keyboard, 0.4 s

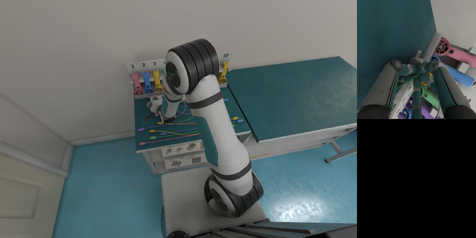R -147 721 612, -37 53 76, 34 -69 64, 13, tips 0 -15 143, 14 -5 142, 8 11 143, -8 13 143, -12 -7 142. Base. Head -10 56. Camera 756, 0 83 56, 100 0 0

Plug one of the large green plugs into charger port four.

> r6 x13 little 0 1 1
